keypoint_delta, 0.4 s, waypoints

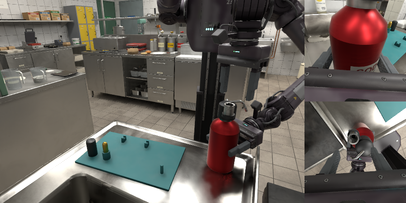R 220 172 475, 0 100 0, -57 0 82, 66. L 205 353 496, -89 17 -42, -43 0 90, 84. Base. Camera 1299, -1 38 93, 100 3 0

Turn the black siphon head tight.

R496498515537501562463501439 L500499500510501478489502522 B500500500
